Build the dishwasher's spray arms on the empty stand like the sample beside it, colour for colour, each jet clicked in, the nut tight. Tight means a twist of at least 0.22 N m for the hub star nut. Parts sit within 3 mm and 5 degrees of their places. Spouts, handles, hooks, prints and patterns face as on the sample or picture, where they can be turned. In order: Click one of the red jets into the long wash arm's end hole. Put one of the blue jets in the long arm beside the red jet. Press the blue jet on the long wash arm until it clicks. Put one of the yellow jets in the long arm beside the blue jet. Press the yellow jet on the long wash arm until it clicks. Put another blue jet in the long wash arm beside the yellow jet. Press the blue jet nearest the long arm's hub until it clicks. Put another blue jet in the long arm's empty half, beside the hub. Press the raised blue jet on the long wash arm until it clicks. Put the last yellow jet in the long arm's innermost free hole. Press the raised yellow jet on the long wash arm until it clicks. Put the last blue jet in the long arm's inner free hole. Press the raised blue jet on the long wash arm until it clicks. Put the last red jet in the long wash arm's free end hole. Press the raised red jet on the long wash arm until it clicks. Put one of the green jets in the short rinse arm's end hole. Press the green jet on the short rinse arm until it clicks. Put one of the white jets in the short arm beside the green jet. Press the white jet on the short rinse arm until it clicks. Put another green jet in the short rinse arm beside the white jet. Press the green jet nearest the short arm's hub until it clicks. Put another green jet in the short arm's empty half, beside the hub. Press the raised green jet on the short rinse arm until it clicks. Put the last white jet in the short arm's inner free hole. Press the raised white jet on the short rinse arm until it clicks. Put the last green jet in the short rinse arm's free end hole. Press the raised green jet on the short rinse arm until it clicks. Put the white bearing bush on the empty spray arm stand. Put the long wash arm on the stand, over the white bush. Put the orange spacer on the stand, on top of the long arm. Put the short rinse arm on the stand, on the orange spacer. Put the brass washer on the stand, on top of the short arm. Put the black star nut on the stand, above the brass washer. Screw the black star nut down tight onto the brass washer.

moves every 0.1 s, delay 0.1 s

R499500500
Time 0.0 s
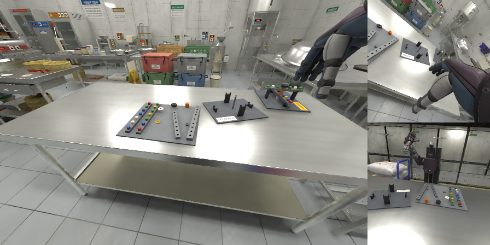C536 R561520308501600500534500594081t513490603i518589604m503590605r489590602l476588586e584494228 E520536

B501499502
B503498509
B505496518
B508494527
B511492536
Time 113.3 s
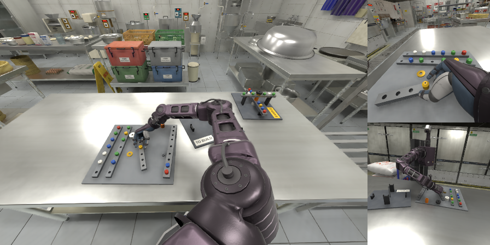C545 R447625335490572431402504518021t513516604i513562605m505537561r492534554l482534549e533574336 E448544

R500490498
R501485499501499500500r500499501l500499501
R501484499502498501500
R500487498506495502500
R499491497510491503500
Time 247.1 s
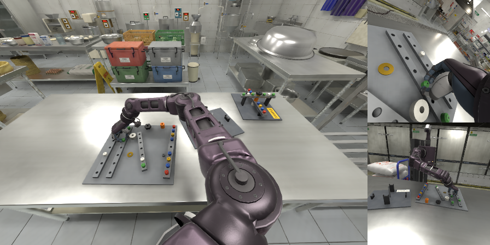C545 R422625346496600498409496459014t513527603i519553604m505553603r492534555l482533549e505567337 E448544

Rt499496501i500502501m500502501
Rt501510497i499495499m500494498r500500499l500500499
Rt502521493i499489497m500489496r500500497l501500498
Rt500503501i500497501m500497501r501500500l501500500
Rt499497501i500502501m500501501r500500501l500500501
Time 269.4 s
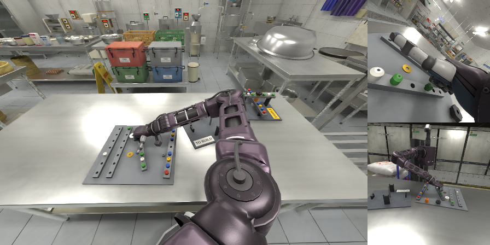C545 R444625341468595503406467509000t603521536i517530559m504534553r492532549l483532546e541564337 E448544

R501509500i500501499
R501510500l501500500
R500508499i500501499
R499506499i500501499l501500500
R500506498r499500500
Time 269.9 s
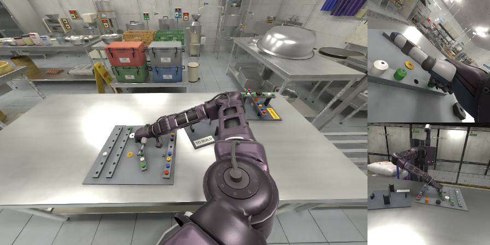C545 R444629341467594503406467509000t603521536i517532557m504534553r492532549l484532546e541566336 E448544

R501508498i500501499m501500501l501501500
R501510499i500501499m501500502
R501511500
R501512501i500501499
Rm500499502l502500500
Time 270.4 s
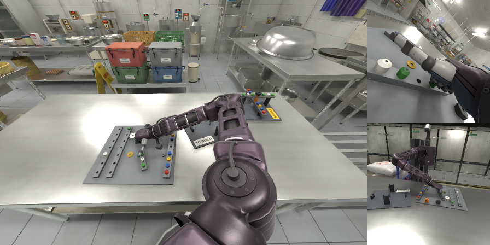C544 R444631341467594504406467509001t603521536i517533555m505534554r492532549l484533546e540568337 E448544

Ri500501499m500500501
hold
Ri500501499
R500507500
R500501500
R499492500
R498479500
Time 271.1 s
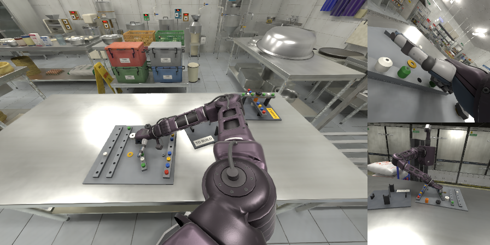C544 R444630341467594504406467509002t603521536i517535554m505535554r492533549l484533546e540568337 E448544

R499472499
R500480498
R500492498
hold
hold
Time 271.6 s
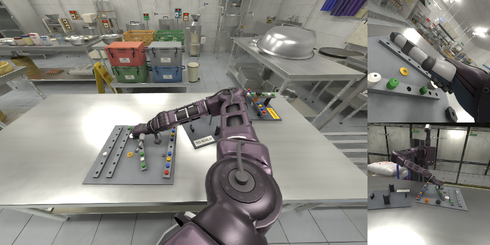C544 R444622341468595504406467509001t603521536i517535554m505535554r492533549l484533546e542562337 E448544

R496494498500500499500t497493513i500496509m500497512r499501506l499500503e496493502
R490489495500500498500t483484537i500500533m499510542l498500504
R477492489499500495500t462479553i503523550m500525549
R465499484499500492500t438484551i503528540
R455502481499500490500t424496534i503524519
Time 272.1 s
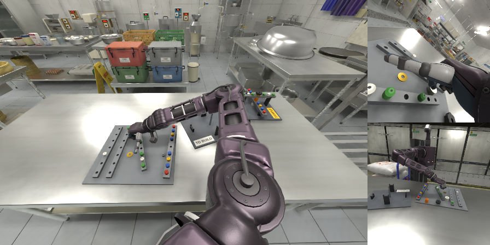C545 R440618339471596503405471509019t588505571i517534586m504540592r492533555l483533549e537559338 E448544

R451503479499500489500
R451503478499500489500t470509503e436493498
R454504479499500490500t491509500e440492494
R461505482499500492500t498510500e451495491
R471508487500500494500t499513500e462500490
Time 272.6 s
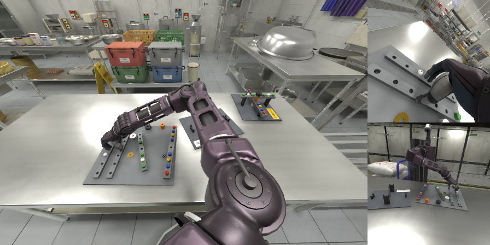C544 R416621329490599501401490510040t513505605i520558605m505558605r492534555l482533550e506557338 E448544

R485508493500500497500t500512500
R495511496t500506499i500497499m500497499
R499508499t502519495i499490497m500490496r500500498l500500498
Rt500505499i500498499m500498499r500501500l501500500
Rt501514497i499496499m500496499r500500498l500500499
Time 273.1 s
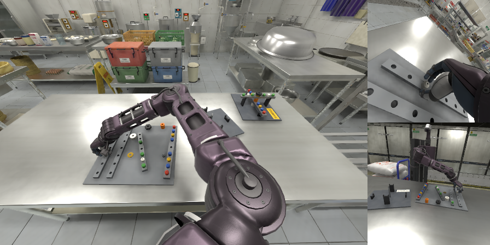C545 R408626325496600500401496510021t513521604i520554604m505555604r492534555l482533550e495559335 E448544

Rt499493502i501507502m500507502r500500501l500500501
Rt499493502m500505502
Rt499490502
Rt500496501i500501500
Rt500506500i500494500m500495500
